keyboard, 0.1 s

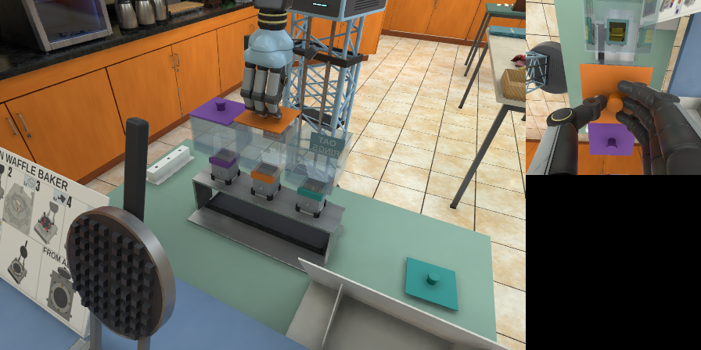R 21 323 697, 0 100 0, -47 0 -88, 21, tips 0 -21 176, 30 15 177, 0 23 179, -30 16 177. Camera 732, 1 61 79, 100 -2 0

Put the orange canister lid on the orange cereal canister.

> f1 x15 middle 0 -2 0
